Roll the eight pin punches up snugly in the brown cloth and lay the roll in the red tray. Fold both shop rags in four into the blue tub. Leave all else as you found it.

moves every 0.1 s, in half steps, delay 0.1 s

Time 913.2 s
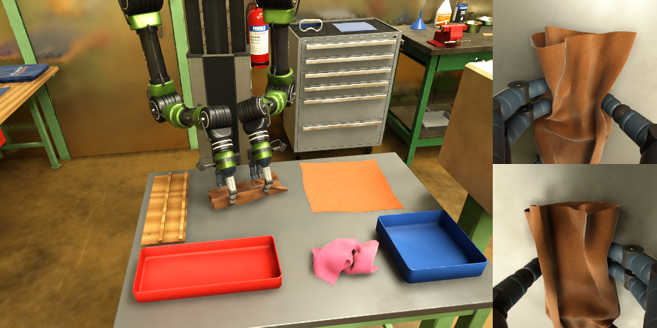C533 R481675471500600501465499594059t500462645i512536647m488540647e424637554 L508675482500600501535501406049t500534645i512465647m488469646e529638578

hold
hold
Lt500493499
Li500507499m500505499
hold
hold
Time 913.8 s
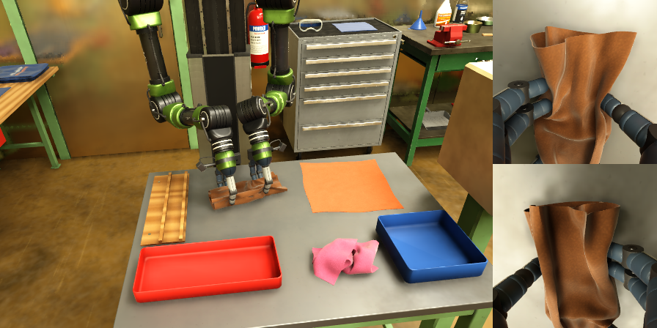C533 R481675471500600501465499594059t500462645i512536647m488540647e424637554 L508675482500600501535501406049t500533645i512465647m488469646e529638578

hold
hold
hold
hold
hold
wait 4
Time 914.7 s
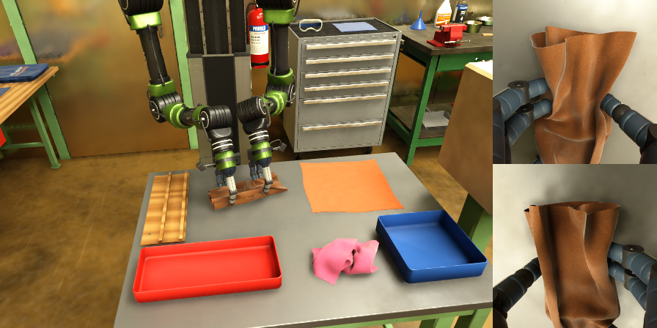C533 R481675471500600501465499594059t500462645i512536647m488540647e424637554 L508675482500600501535501406049t500533645i512465647m488469646e529638578

hold
hold
hold
hold
hold
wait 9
